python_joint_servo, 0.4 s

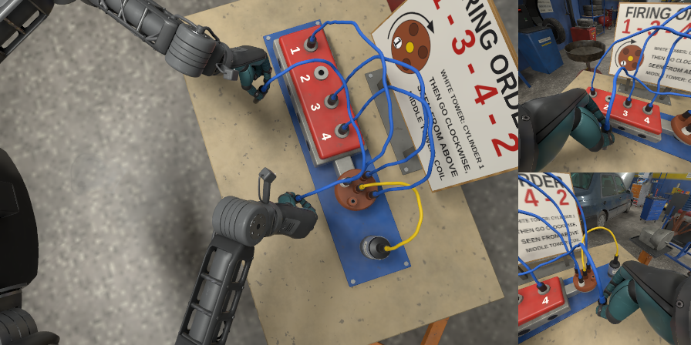R joints 105 43 -96 97 -112 78 -66, 646 -174 1073, 22 40 -89, 67 -73 -17, 4, tips 16 33 124, 16 59 125, 6 45 63, -10 43 56. L joints 93 35 -82 92 64 -77 108, 653 82 1073, 15 -50 -85, -80 -57 20, 7, tips 17 -31 124, 16 -61 125, 7 -45 63, -10 -43 55. Torso joints 297. Base. Camera 541 -216 1956, 5 14 -99, 95 -32 0
right.servo_j([1.832, 0.755, -1.677, 1.691, -1.948, 1.358, -1.151])
right.gripper.move(0.004)
right.move_thumb(0.016, 0.033, 0.124)
right.move_index(0.016, 0.059, 0.125)
right.move_middle(0.006, 0.045, 0.063)
right.move_ring(-0.010, 0.043, 0.056)
left.servo_j([1.631, 0.606, -1.434, 1.613, 1.115, -1.341, 1.877])
left.gripper.move(0.007)
left.move_thumb(0.017, -0.031, 0.124)
left.move_index(0.016, -0.061, 0.125)
left.move_middle(0.007, -0.045, 0.063)
left.move_ring(-0.010, -0.043, 0.055)
torso.move(0.297)
base.move(0.000, 0.000, 0.000)

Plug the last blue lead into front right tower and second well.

right.servo_j([1.786, 0.707, -1.692, 1.542, -2.005, 1.251, -1.211])
right.gripper.move(0.000)
right.move_thumb(0.020, 0.060, 0.113)
right.move_index(0.021, 0.033, 0.113)
right.move_middle(0.006, 0.045, 0.064)
left.servo_j([1.606, 0.539, -1.455, 1.406, 1.071, -1.208, 1.773])
left.gripper.move(0.000)
left.move_thumb(0.018, -0.059, 0.113)
left.move_index(0.020, -0.035, 0.113)
left.move_middle(0.007, -0.045, 0.062)
torso.move(0.298)
